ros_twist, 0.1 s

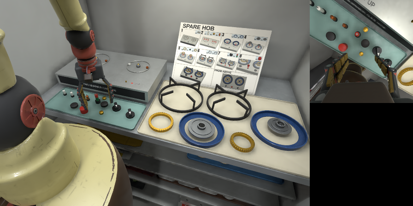R 397 70 883, -1 0 -100, 49 -87 -1, 92. Base. Camera -120 -295 1381, 73 17 -66, 22 -98 -1

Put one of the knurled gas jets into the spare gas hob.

twist: {linear: {x: 0.002, y: -0.001, z: -0.033}, angular: {x: -0.01, y: 0.04, z: 0.08}}
gripper: {position: 0.057}
cmd_vel: {linear: {x: 0.000, y: 0.000}, angular: {z: 0.00}}
